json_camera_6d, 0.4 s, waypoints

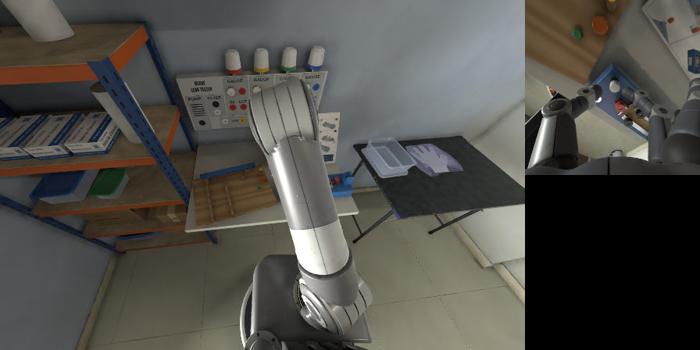R 105 -7 900, 1 61 79, 68 -58 44, 34, tips 0 -30 176, 30 124 157, 0 27 178, -30 124 157. Base. Camera 1683, 0 -61 -79
{"arm": {"position": [0.105, -0.007, 0.900], "rotation": [-0.729, -0.540, 0.420, 0.684, -0.583, 0.438], "gripper": 0.034, "thumb": [0.000, -0.030, 0.176], "index": [0.030, 0.124, 0.157], "middle": [0.000, 0.027, 0.178], "ring": [-0.030, 0.124, 0.157]}, "base": [0.000, 0.000, 0.000]}

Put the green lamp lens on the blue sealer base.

{"arm": {"position": [0.056, -0.017, 0.887], "rotation": [-0.236, -0.768, 0.596, 0.972, -0.187, 0.144], "gripper": 0.031, "thumb": [0.000, -0.027, 0.176], "index": [0.030, 0.125, 0.156], "middle": [0.000, 0.026, 0.178], "ring": [-0.030, 0.125, 0.156]}, "base": [0.000, 0.000, 0.000]}
